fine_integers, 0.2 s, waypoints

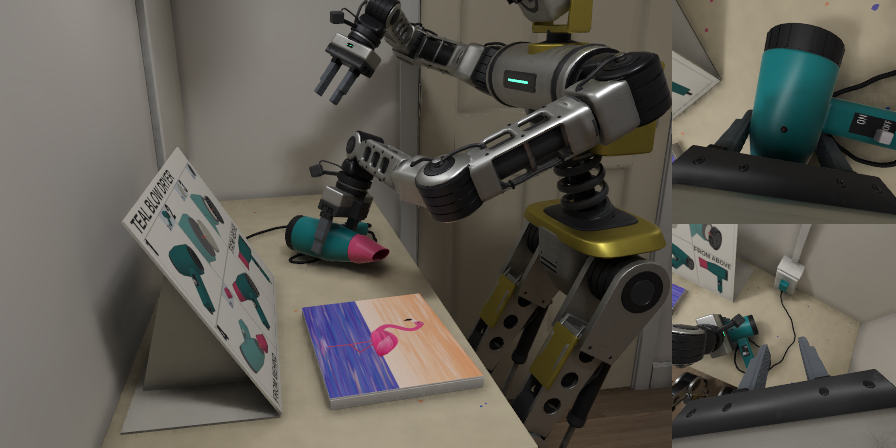R 419 -247 1119, 60 6 -80, 50 -81 32, 40. L 454 -83 833, 37 1 -93, -71 -64 -29, 77. Base. Camera 631 991 1248, -17 -93 -32, -98 19 -4
41866,-24710,111888,26962,9112,9358,4015,45369,-8344,83261,-26562,12318,-4979,7668,0,0,0

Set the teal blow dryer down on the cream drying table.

42066,-24890,111859,26980,9115,9351,4015,45192,-8600,82480,-26613,12482,-4686,6653,-3,-2,-2
